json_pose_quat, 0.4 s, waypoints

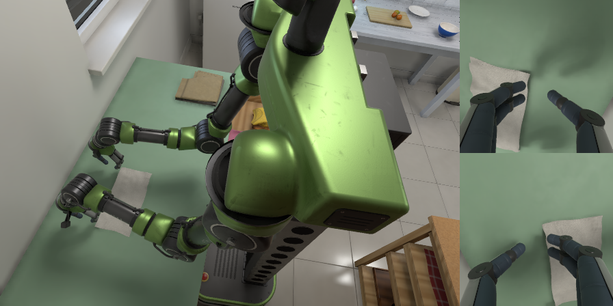R 599 -134 206, -6 1 -100, -99 8 6, 34, tips 0 -26 145, 12 25 147, -12 25 146. L 601 101 207, -6 -1 -100, 100 5 -6, 34, tips 0 26 145, 12 -25 147, -12 -25 147. Base. Camera 127 419 1190, 0 -58 -82, -99 -13 9
{"right": {"position": [0.599, -0.134, 0.206], "rotation": [0.019, 0.677, -0.736, -0.021], "gripper": 0.034, "thumb": [0.000, -0.026, 0.145], "index": [0.012, 0.025, 0.147], "middle": [-0.012, 0.025, 0.146]}, "left": {"position": [0.601, 0.101, 0.207], "rotation": [0.017, -0.688, -0.725, 0.022], "gripper": 0.034, "thumb": [0.000, 0.026, 0.145], "index": [0.012, -0.025, 0.147], "middle": [-0.012, -0.025, 0.147]}, "base": [0.000, 0.000, 0.000]}

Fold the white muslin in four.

{"right": {"position": [0.596, -0.130, 0.206], "rotation": [0.018, 0.656, -0.754, -0.017], "gripper": 0.068, "thumb": [0.000, -0.047, 0.145], "index": [0.012, 0.046, 0.147], "middle": [-0.012, 0.046, 0.147]}, "left": {"position": [0.598, 0.108, 0.211], "rotation": [0.016, -0.678, -0.735, 0.018], "gripper": 0.059, "thumb": [0.000, 0.039, 0.145], "index": [0.012, -0.038, 0.147], "middle": [-0.012, -0.038, 0.147]}}
